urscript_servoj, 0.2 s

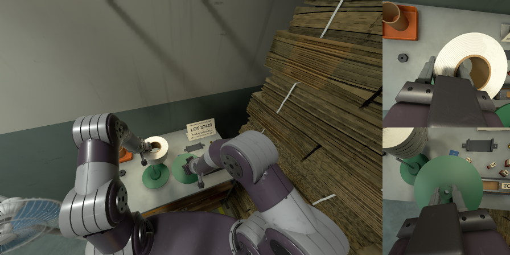R joints -33 -4 56 106 0 -12 0, 388 26 217, 46 30 -84, 55 -83 0, 29. L joints 14 15 38 102 0 -6 0, 497 296 216, 50 12 -86, 23 -97 0, 53. Torso joints 873. Base. Camera 25 3 873, 72 1 -70, 1 -100 0
servoj([-0.5801, -0.0667, 0.9850, 1.8499, -0.0036, -0.2081, -0.0009]) # right
rq_move(175) # right
servoj([0.2387, 0.2540, 0.6608, 1.7882, -0.0041, -0.1024, -0.0047]) # left
rq_move(110) # left
set_torso([0.873])
set_base([0.000, 0.000, 0.0000])

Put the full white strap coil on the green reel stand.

servoj([-0.5798, -0.0693, 0.9853, 1.8521, -0.0012, -0.2100, -0.0035]) # right
rq_move(255) # right
servoj([0.2925, 0.1293, 0.7194, 1.9464, -0.0132, -0.1827, 0.0140]) # left
rq_move(136) # left
